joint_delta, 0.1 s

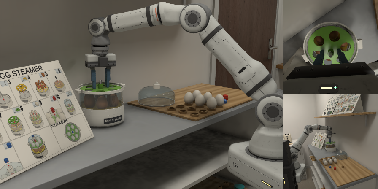R joints 46 38 64 1 78 46, 514 -460 150, 1 1 -100, -100 4 -1, 44. Torso joints 432. Base. Camera 998 974 477, -41 -88 -24, -91 42 0

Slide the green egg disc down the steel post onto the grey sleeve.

R500499493500508500500 B500500500
